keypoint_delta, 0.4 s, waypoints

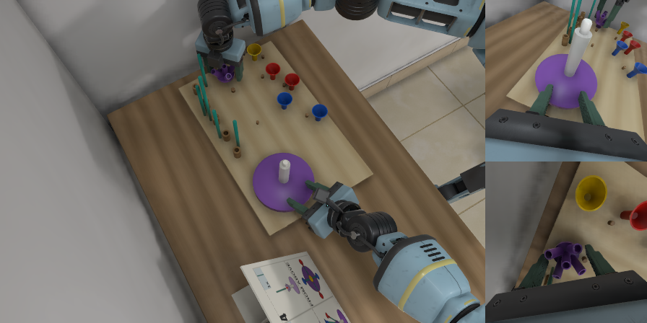R -99 930 647, 1 100 0, 93 -1 -36, 71. L 82 924 306, -54 62 57, 72 0 69, 50. Base. Camera 973, -5 92 39, 100 6 0

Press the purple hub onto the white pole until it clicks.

R499507500500500500500500500 L499513502502505496502506496 B500500500
